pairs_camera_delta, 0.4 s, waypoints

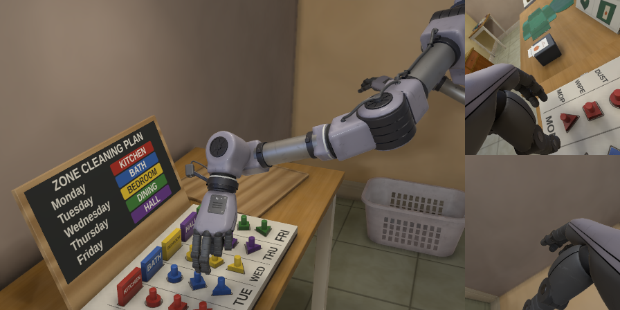R 528 -208 1912, -9 42 90, -61 -74 29, 96, tips 15 -12 123, 26 105 124, 5 106 125, -16 106 122, -40 102 103. L -51 210 1036, 0 93 38, 24 -37 90, 54, tips 15 -12 125, 24 -81 125, 5 -82 125, -11 -40 66, -27 -37 59. Base. Camera 745, 0 -92 -38

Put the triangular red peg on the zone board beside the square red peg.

done
